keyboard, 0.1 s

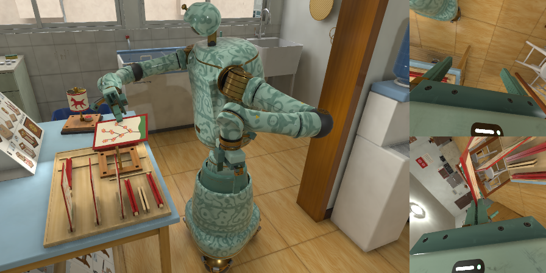R -295 433 901, 38 35 -86, 12 90 42, 3. L 81 542 714, -1 100 1, 37 1 -93, 110. Base. Camera 717, 1 48 88, 100 -2 0

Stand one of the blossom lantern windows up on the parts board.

R> d3 f5 s5 k2 q2 j5 x3
